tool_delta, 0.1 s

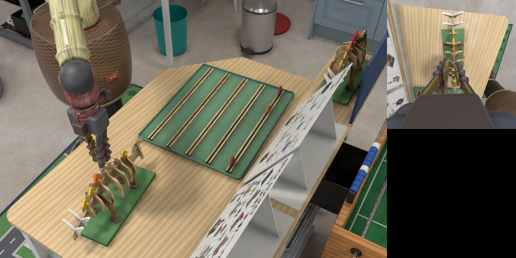R -291 910 812, 0 100 0, -90 0 43, 16. Base. Camera 1171, -2 71 71, 100 3 0

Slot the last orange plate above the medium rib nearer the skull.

R452477489500500501510 B500500500
